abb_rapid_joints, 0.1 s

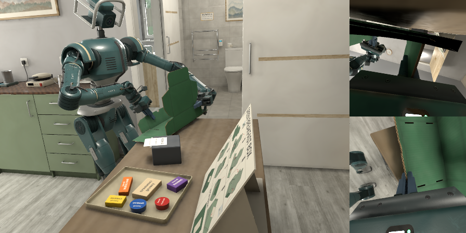R joints 58 49 -87 131 39 -60 -5, 369 -68 55, 37 42 -83, 92 -3 40, 3. L joints 58 33 -84 52 -9 71 -122, 536 95 85, -2 -100 -5, 99 -3 11, 3. Torso joints 430. Base. Camera 1205 -1227 522, -49 81 -31, 87 50 -6
T_ROB_R: MoveAbsJ [57.8,49.2,-87.2,131.4,38.9,-59.8,-5.1], vmax, fine, tool0;
T_ROB_R: g_MoveTo 2.7;
T_ROB_L: MoveAbsJ [58.5,33.1,-83.6,52.3,-8.9,71.1,-121.8], vmax, fine, tool0;
T_ROB_L: g_MoveTo 2.7;
Set_torso [429.6];
Set_base [0.0,0.0,0.0];

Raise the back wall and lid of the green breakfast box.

T_ROB_R: MoveAbsJ [64.0,46.4,-85.9,120.8,65.7,-59.3,-16.6], vmax, fine, tool0;
T_ROB_R: g_MoveTo 0.5;
T_ROB_L: MoveAbsJ [56.8,34.5,-82.9,54.8,-9.3,68.8,-124.9], vmax, fine, tool0;
T_ROB_L: g_MoveTo 0.4;
Set_base [-0.1,-0.1,0.0];
